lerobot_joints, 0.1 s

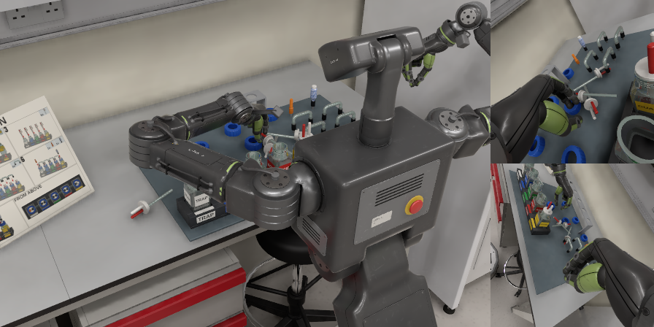R joints 110 100 -75 115 119 -88 -24, 310 -394 281, 2 1 -100, 69 72 2, 0, tips 15 41 124, 24 50 125, 6 50 125, -10 41 60, -21 40 54. L joints 93 31 -100 104 61 -39 47, 509 -26 114, 7 -19 -98, -72 66 -18, 20, tips 15 -29 124, 24 -64 125, 7 -64 125, -10 -41 66, -21 -39 60. Torso joints 461. Base. Camera -669 663 1038, 70 -38 -60, -49 -87 -2
{"right_j1.pos": 110.0, "right_j2.pos": 100.2, "right_j3.pos": -75.0, "right_j4.pos": 114.7, "right_j5.pos": 119.2, "right_j6.pos": -87.9, "right_j7.pos": -24.1, "right_grip.pos": 0, "right_thumb_x.pos": 15.2, "right_thumb_y.pos": 40.9, "right_thumb_z.pos": 124.0, "right_index_x.pos": 23.5, "right_index_y.pos": 49.9, "right_index_z.pos": 125.1, "right_middle_x.pos": 6.4, "right_middle_y.pos": 49.7, "right_middle_z.pos": 124.6, "right_ring_x.pos": -10.0, "right_ring_y.pos": 41.1, "right_ring_z.pos": 60.4, "right_little_x.pos": -21.5, "right_little_y.pos": 40.3, "right_little_z.pos": 54.5, "left_j1.pos": 92.6, "left_j2.pos": 30.7, "left_j3.pos": -99.9, "left_j4.pos": 103.6, "left_j5.pos": 61.4, "left_j6.pos": -39.4, "left_j7.pos": 47.0, "left_grip.pos": 20, "left_thumb_x.pos": 15.3, "left_thumb_y.pos": -29.4, "left_thumb_z.pos": 124.0, "left_index_x.pos": 23.9, "left_index_y.pos": -64.2, "left_index_z.pos": 125.0, "left_middle_x.pos": 6.6, "left_middle_y.pos": -63.8, "left_middle_z.pos": 125.1, "left_ring_x.pos": -9.6, "left_ring_y.pos": -40.7, "left_ring_z.pos": 65.9, "left_little_x.pos": -21.3, "left_little_y.pos": -39.1, "left_little_z.pos": 59.6, "t1.pos": 460.7, "forward.pos": 0.0, "left.pos": 0.0, "turn_left.pos": 0.0}

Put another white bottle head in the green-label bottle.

{"right_j1.pos": 109.9, "right_j2.pos": 99.6, "right_j3.pos": -74.8, "right_j4.pos": 114.3, "right_j5.pos": 119.2, "right_j6.pos": -88.5, "right_j7.pos": -23.6, "right_grip.pos": 0, "right_thumb_x.pos": 15.3, "right_thumb_y.pos": 44.1, "right_thumb_z.pos": 123.0, "right_index_x.pos": 22.9, "right_index_y.pos": 47.7, "right_index_z.pos": 124.3, "right_middle_x.pos": 6.2, "right_middle_y.pos": 48.5, "right_middle_z.pos": 124.0, "right_ring_x.pos": -10.1, "right_ring_y.pos": 40.7, "right_ring_z.pos": 60.4, "right_little_x.pos": -21.1, "right_little_y.pos": 40.3, "right_little_z.pos": 54.4, "left_j1.pos": 88.4, "left_j2.pos": 20.9, "left_j3.pos": -99.4, "left_j4.pos": 92.5, "left_j5.pos": 56.2, "left_j6.pos": -36.6, "left_j7.pos": 50.4, "left_grip.pos": 20, "left_thumb_x.pos": 15.3, "left_thumb_y.pos": -29.3, "left_thumb_z.pos": 124.0, "left_index_x.pos": 23.9, "left_index_y.pos": -64.3, "left_index_z.pos": 125.0, "left_middle_x.pos": 6.5, "left_middle_y.pos": -63.3, "left_middle_z.pos": 125.1, "left_ring_x.pos": -9.6, "left_ring_y.pos": -40.7, "left_ring_z.pos": 65.9, "left_little_x.pos": -21.1, "left_little_y.pos": -39.0, "left_little_z.pos": 59.9, "t1.pos": 459.6, "forward.pos": 0.0, "left.pos": 0.0, "turn_left.pos": 0.0}
